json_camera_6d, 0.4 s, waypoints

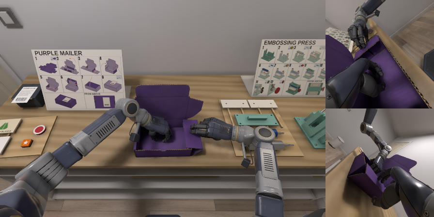R 152 105 690, -57 14 81, -78 -40 -48, 51, tips 15 15 124, 23 81 126, 6 79 126, -10 40 66, -21 39 60. L -13 138 722, 0 65 76, -100 3 -2, 18, tips 16 -31 123, 23 -64 125, 6 -64 125, -10 -41 65, -22 -40 58. Base. Head 0 50. Camera 658, 0 -64 -76
{"right": {"position": [0.152, 0.105, 0.690], "rotation": [-0.256, 0.904, -0.343, -0.778, -0.403, -0.482], "gripper": 0.051, "thumb": [0.015, 0.015, 0.124], "index": [0.023, 0.081, 0.126], "middle": [0.006, 0.079, 0.126], "ring": [-0.010, 0.040, 0.066], "little": [-0.021, 0.039, 0.060]}, "left": {"position": [-0.013, 0.138, 0.722], "rotation": [0.038, 0.764, -0.645, -0.999, 0.029, -0.024], "gripper": 0.018, "thumb": [0.016, -0.031, 0.123], "index": [0.023, -0.064, 0.125], "middle": [0.006, -0.064, 0.125], "ring": [-0.010, -0.041, 0.065], "little": [-0.022, -0.040, 0.058]}, "base": [0.000, 0.000, 0.000], "head": [0.000, 0.871]}

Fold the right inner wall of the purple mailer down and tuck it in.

{"right": {"position": [0.123, 0.100, 0.686], "rotation": [-0.185, 0.884, -0.430, -0.796, -0.391, -0.461], "gripper": 0.051, "thumb": [0.015, 0.015, 0.124], "index": [0.025, 0.080, 0.125], "middle": [0.006, 0.080, 0.126], "ring": [-0.010, 0.040, 0.066], "little": [-0.021, 0.039, 0.060]}, "left": {"position": [-0.015, 0.146, 0.731], "rotation": [0.037, 0.761, -0.647, -0.999, 0.024, -0.029], "gripper": 0.024, "thumb": [0.015, -0.028, 0.124], "index": [0.023, -0.068, 0.126], "middle": [0.006, -0.066, 0.126], "ring": [-0.010, -0.041, 0.065], "little": [-0.021, -0.040, 0.058]}, "base": [0.000, 0.000, 0.000], "head": [0.000, 0.871]}
